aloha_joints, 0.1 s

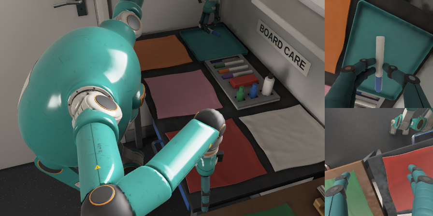R joints 88 102 -49 135 104 -86 -40, 370 -300 870, -1 0 -100, -13 99 0, 126, tips 0 -75 146, 12 74 147, -12 74 147. L joints 73 116 -54 94 -69 81 44, 424 554 879, -1 0 -100, 75 66 -1, 13, tips 0 16 146, 12 -14 147, -12 -13 146. Torso joints 354. Base. Camera 306 -811 1622, -6 73 -68, 100 7 -1
[1.271, 2.022, -0.935, 1.633, -1.200, 1.406, 0.760, 0.10, 0.000, 0.016, 0.146, 0.012, -0.014, 0.147, -0.012, -0.013, 0.146, 1.530, 1.787, -0.860, 2.353, 1.818, -1.508, -0.690, 1.00, 0.000, -0.075, 0.146, 0.012, 0.074, 0.147, -0.012, 0.074, 0.147, 0.354, 0.000, 0.000, 0.000]

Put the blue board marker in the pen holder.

[1.274, 2.021, -0.923, 1.662, -1.207, 1.411, 0.638, 0.00, 0.000, 0.003, 0.140, 0.012, -0.002, 0.143, -0.012, -0.005, 0.143, 1.529, 1.787, -0.860, 2.353, 1.818, -1.507, -0.691, 1.00, 0.000, -0.075, 0.146, 0.012, 0.074, 0.147, -0.012, 0.074, 0.147, 0.354, 0.000, 0.000, 0.000]
